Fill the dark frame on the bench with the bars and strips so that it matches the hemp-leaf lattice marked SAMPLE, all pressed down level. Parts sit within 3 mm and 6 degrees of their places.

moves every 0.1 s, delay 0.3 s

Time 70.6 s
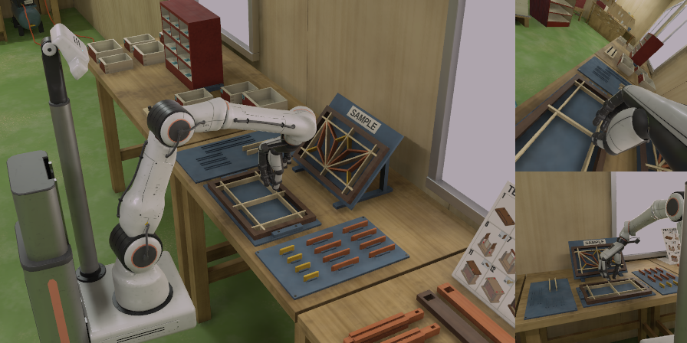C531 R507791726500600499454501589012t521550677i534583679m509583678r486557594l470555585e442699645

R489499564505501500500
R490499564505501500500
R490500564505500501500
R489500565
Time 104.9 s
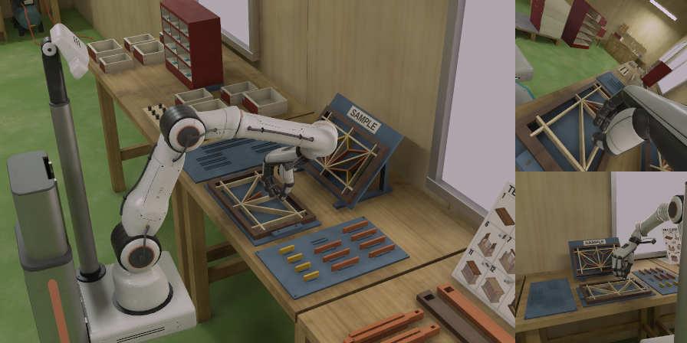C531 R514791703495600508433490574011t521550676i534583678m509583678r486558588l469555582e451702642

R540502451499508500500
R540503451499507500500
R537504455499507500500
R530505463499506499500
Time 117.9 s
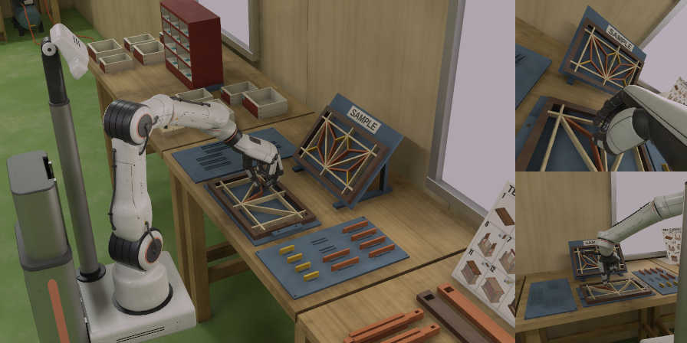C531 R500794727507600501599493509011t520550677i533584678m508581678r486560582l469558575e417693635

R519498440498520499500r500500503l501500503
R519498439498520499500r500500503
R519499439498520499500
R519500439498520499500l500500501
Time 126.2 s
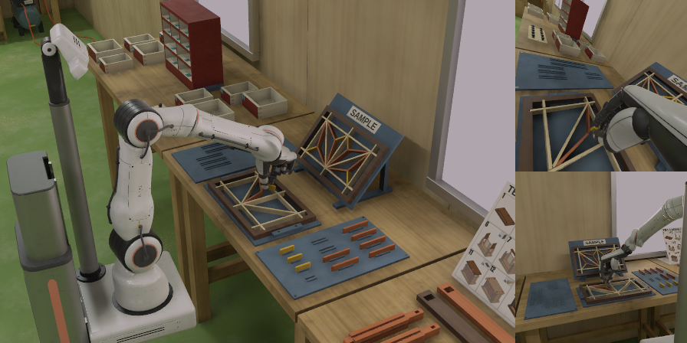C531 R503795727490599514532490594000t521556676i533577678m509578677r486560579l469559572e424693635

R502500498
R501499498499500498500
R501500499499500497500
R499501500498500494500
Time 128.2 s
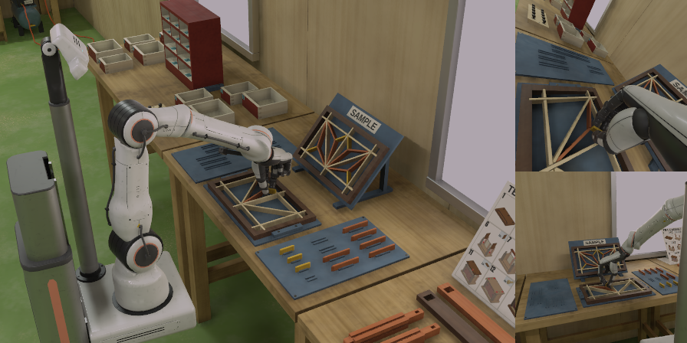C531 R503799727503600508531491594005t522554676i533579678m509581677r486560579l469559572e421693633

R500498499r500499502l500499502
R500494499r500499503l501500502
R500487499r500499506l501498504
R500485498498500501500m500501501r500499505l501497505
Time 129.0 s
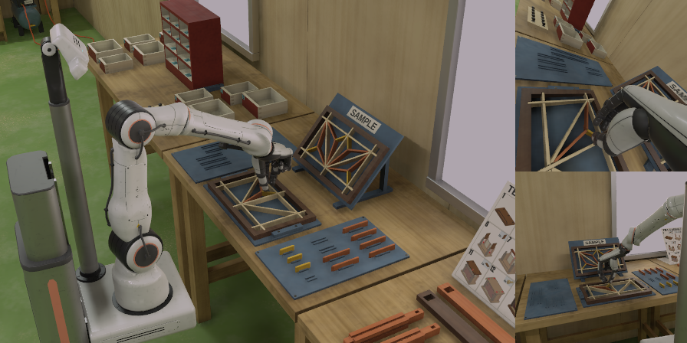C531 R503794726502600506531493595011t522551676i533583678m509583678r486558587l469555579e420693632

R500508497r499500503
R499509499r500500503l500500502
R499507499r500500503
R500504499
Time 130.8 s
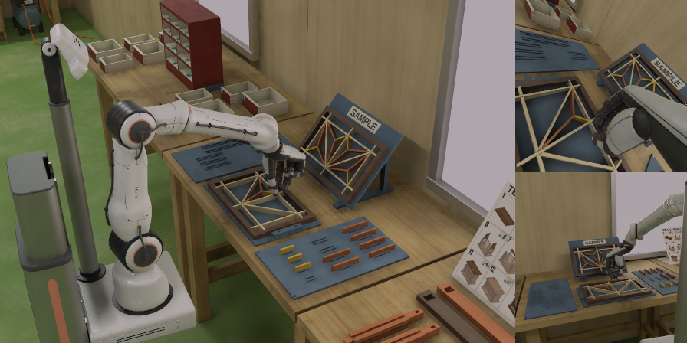C531 R514792715498600498556503583011t522550676i534583678m509583678r486557594l470555584e420693632

R532498473499525497500
R532498473499525497500
R532498473499526497500
R534499471499527497500
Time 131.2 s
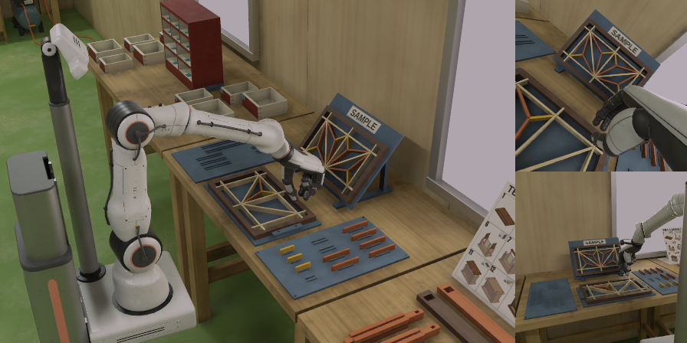C531 R530791701499600502586500551011t522550676i534583678m509583678r486557594l470555584e420693631

R538499469499529497500
R542500465498533497500
R545501463497536497500
R547501462497537496500
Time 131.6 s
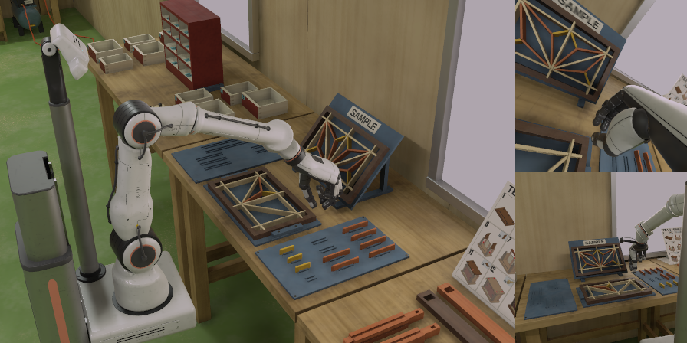C531 R544790690502600502599498515012t522550676i534583678m509583678r486557594l470555584e424693634

R546501462497536496500
R547502461497537497500
R546503463497536497500
R538505469496530498500
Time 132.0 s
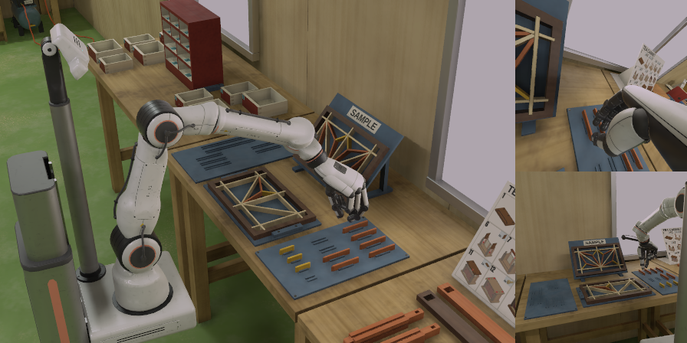C531 R561790676504600500595496470012t522550676i534583678m509583678r486557594l470555584e439697640

R530505476497524499500
R521505482497517499500
R513505489498511499500
R507505494499506499500
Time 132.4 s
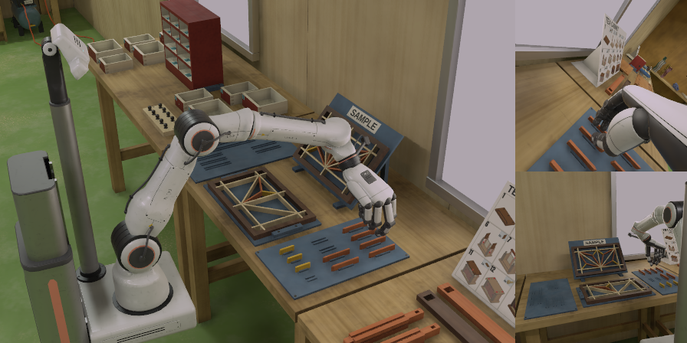C531 R581791660506600496566493426012t522550676i534583678m509583678r486557594l470555584e461708647

R503503497499502499500
R500501498499501500500
R500501499
hold
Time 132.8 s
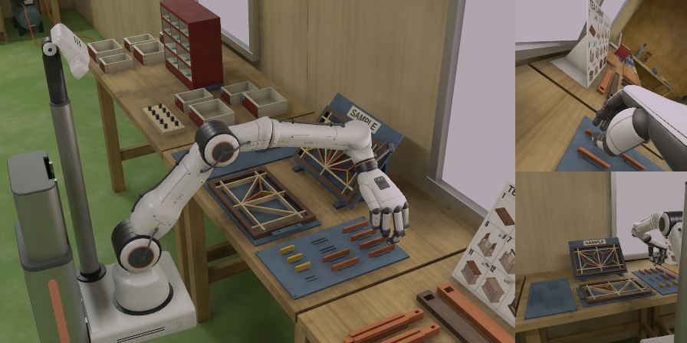C531 R590794653505600492547491412012t521550676i534583678m509583678r486557594l470555584e471717649

hold
hold
hold
R498504499500500499500
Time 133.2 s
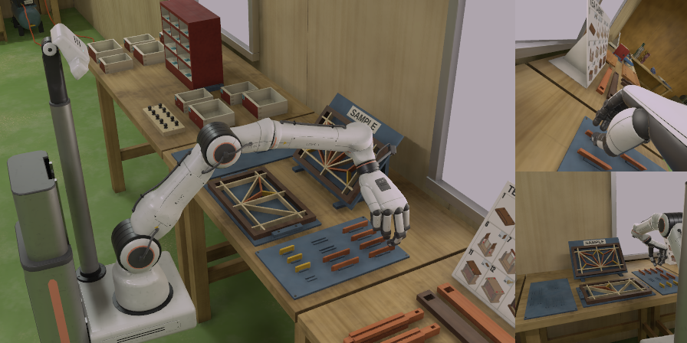C531 R590795652505599491546490412012t521550676i534583678m509583678r486557594l470555584e472718649

R498508499
R499511500
R499511500
R499509499
R499505499
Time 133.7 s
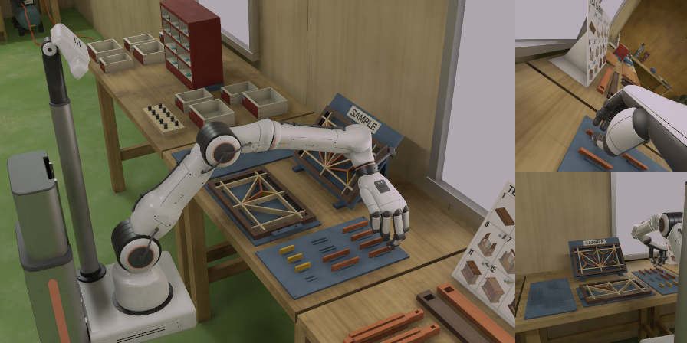C531 R590796652506599491546489412012t521550676i534583678m509583678r486557594l470555584e471717649

R499502500
R499501500
hold
hold
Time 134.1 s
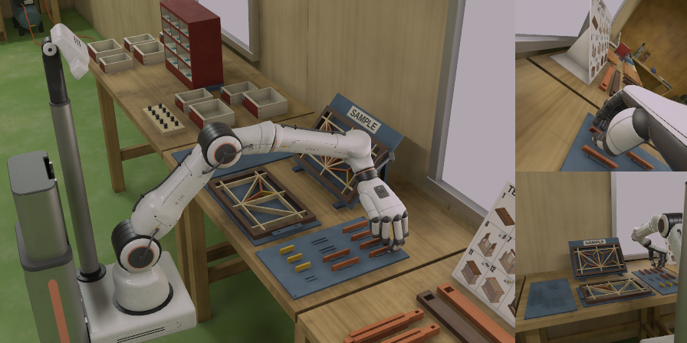C531 R590800652506599491546489412012t521550676i534583678m509583678r486557594l470555584e472718650

hold
Rt500503500i500496500m500495500
hold
Rt500503501i499495500m500495500
Rt500503501i499495500m500495500
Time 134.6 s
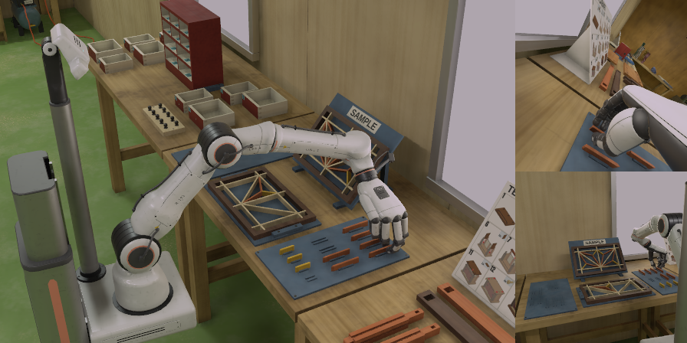C531 R590801652506599491546489412011t521550676i534583678m509583678r486557594l470555584e472718650

Rt500504500i500495500m500499500
Rt500506498i500498499m500497498
Rt501517494i498493497m499492495r500500497l500501498
Rt503527489i497488494m499486493r500500496l501501496
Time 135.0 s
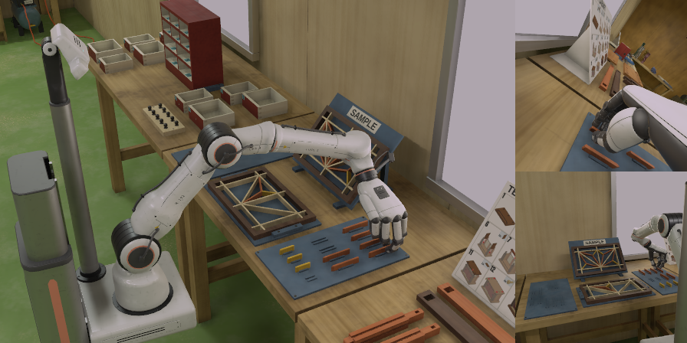C531 R590801652506599491546489412004t522553677i534577678m509578679r486557594l470555584e472718650

Rt503530488i496485494m499485493r500500496
Rm499485493r500500496l501501496
Rr500500496l501501496
R500498499r500501496
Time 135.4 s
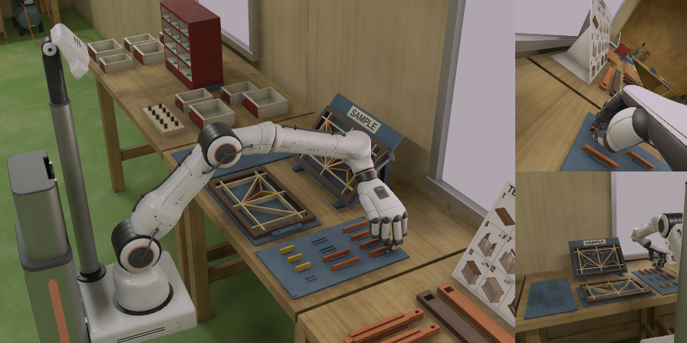C531 R590801652506599491546489412000t522556676i534577678m509577678r486557591l470556581e472718650

R500492499r500501496l500501497
R499485500
R494480502500495500500r500501496l500501497
R484478506500487500500
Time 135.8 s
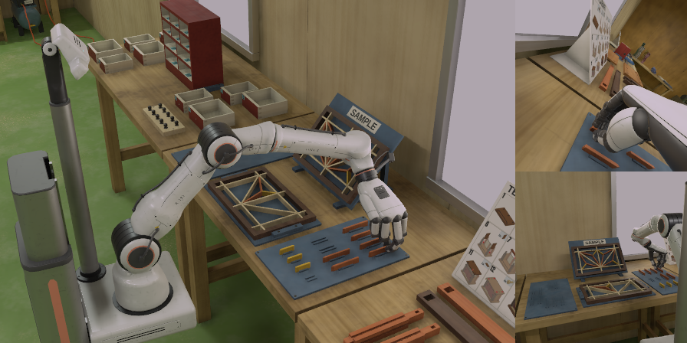C531 R590801652506599491546489412000t522555676i533577678m510577678r486558586l470557577e472718650

R475481510501479499500r499501497l500501498
R468488513501472499500
R463493516501468499500r499502498l500501499
R459495518502465499500
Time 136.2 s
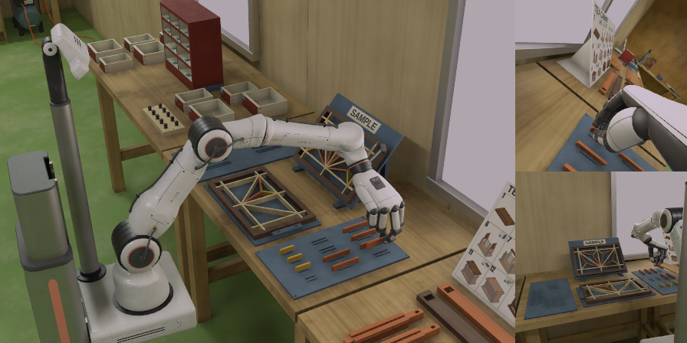C531 R586793654507599492557489419000t522555676i533577678m510577678r486559582l470558574e466713648

R458496518502463500500
R459497517502464500500
R462497516502466500500
R469498512502472501500
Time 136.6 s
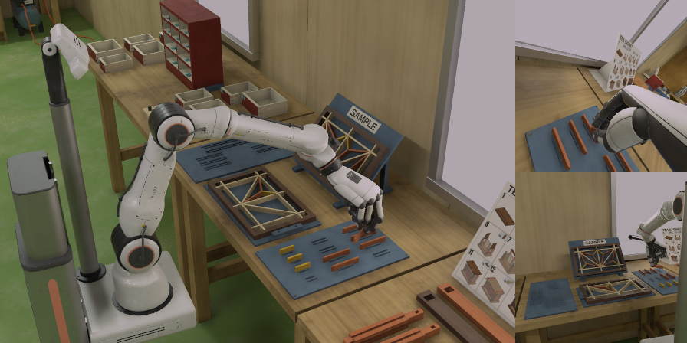C531 R570790662511599497589489456000t522555676i533577678m510577678r485560580l469559572e443699640

R476498510503477501500
R480499509503481501500
R482499507502484501500
R483500506501485501500
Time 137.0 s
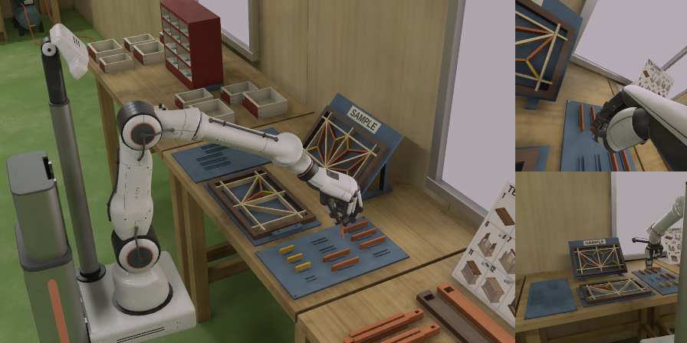C531 R555789669511599503599488501000t522555676i533577678m510577678r485561580l469559572e425693632

R485499507502485501500
R484499508502485501500
R483499508501484501500
R481500508501482501500
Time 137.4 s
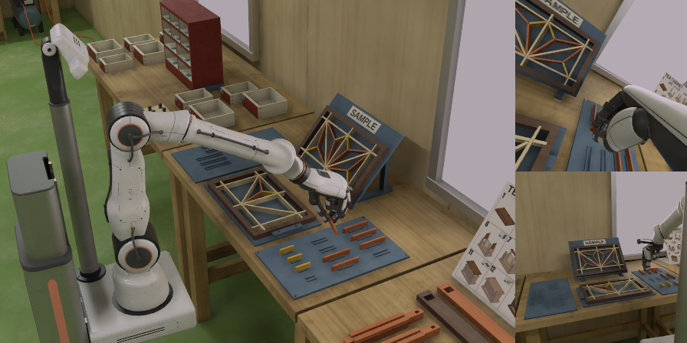C531 R547789672510599506596488525000t522555676i533577678m510576678r485561580l469559572e418693629

R479500510502480501500
R476499511502477501500
R473500513502474502500
R468500516502470502500
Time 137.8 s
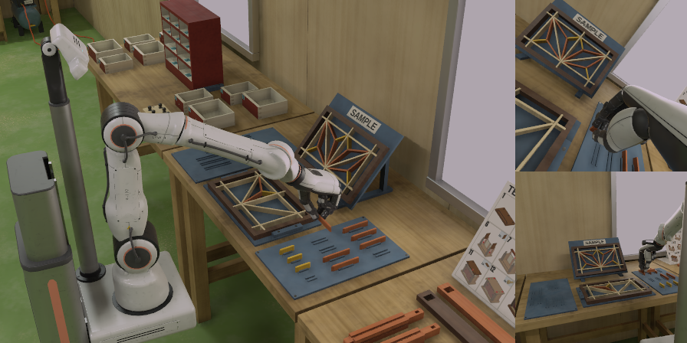C531 R540790676508599509587489549000t522555676i533577678m510576678r485561580l469559572e415693628

R463501518502465502500
R461502520501462503500
R461502520501462504500
R465503518501465504500
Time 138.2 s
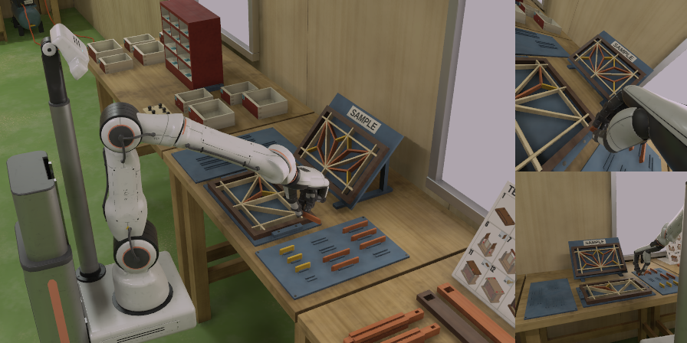C531 R528790681504599511565489576000t522555676i533577678m510576678r485561580l469559572e414693628

R472504514501473504500
R480504510501481503500
R486504507501486503500
R492504504501491503500
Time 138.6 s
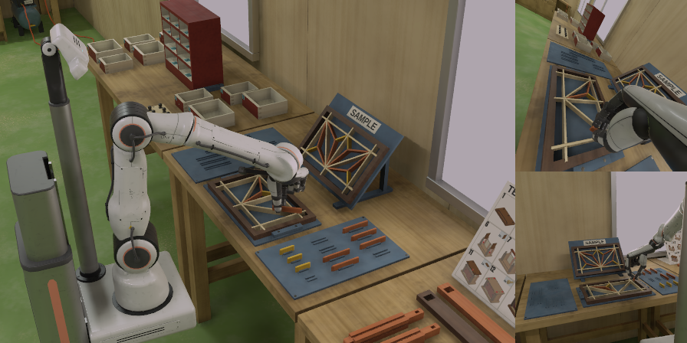C531 R511791690497599511515490598000t522555676i533577678m510576678r485561580l469559572e420693629

R495504502500496502500
hold
R499500500501499501500
hold
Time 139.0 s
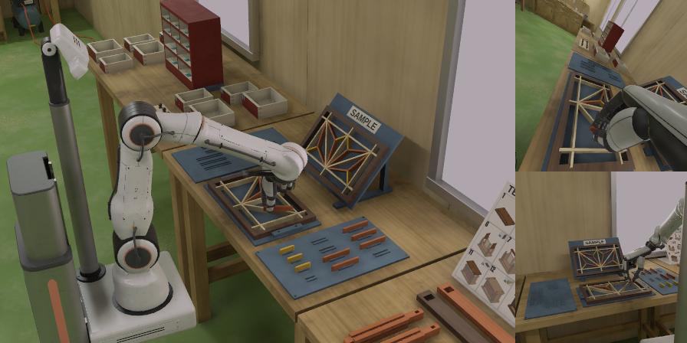C531 R504793693492599510493490599000t522555676i533577678m510576678r485561580l469559572e425693631

hold
hold
hold
hold
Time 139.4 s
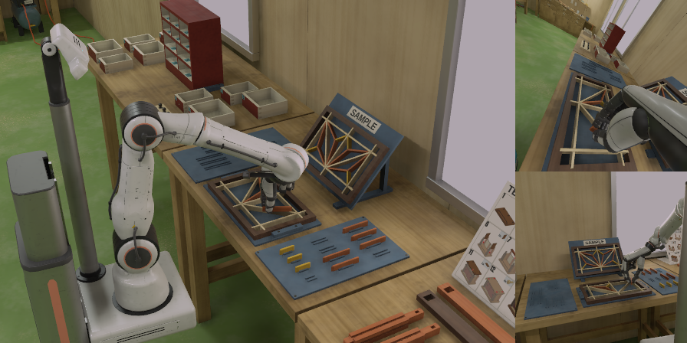C531 R504794693491599510492489599000t522555676i533577678m510576678r485561580l469559572e427694631

R499505500499499499500
R500509500498498499500
R500508500499498501500
R502504500
R504502500
R505501500500500499500
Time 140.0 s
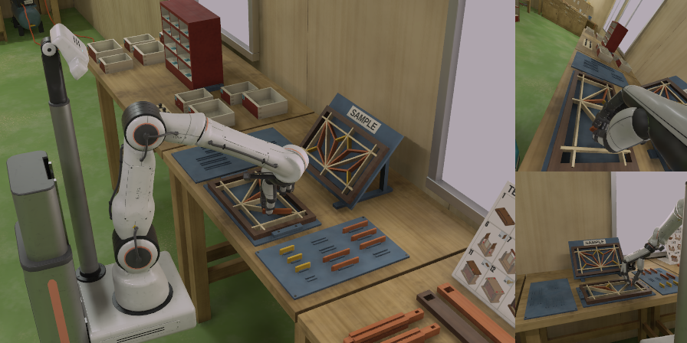C531 R504796694491599508490491599000t522555676i533577678m510576678r485561580l469559572e428694632

R505501499500500498500
R504501499500501497500
R501503500501501496500
R498505500501500495500
